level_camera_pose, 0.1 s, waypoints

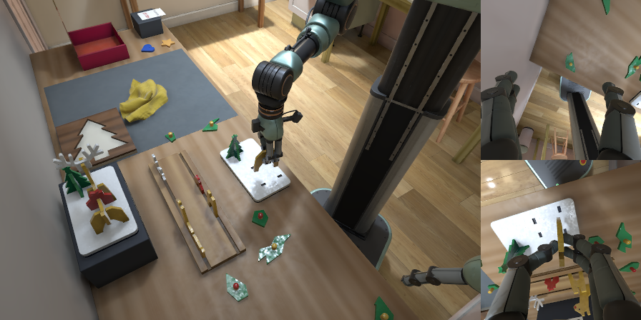R 76 641 556, 2 100 -5, 33 -6 -94, 1, tips 0 -10 144, 12 8 146, -12 8 146. L 339 516 137, 0 100 0, -81 0 58, 126, tips 0 75 145, 12 -74 147, -12 -74 147. Base. Camera 762, 0 76 64, 100 0 0
R519660389502600495533494406001t500500500i500500500m500500500 L585629284500600500419500558126t500500500i500500500m500500500 B500500500

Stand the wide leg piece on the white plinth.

R523669388503600495551494414000t500524486i500479489m500482491
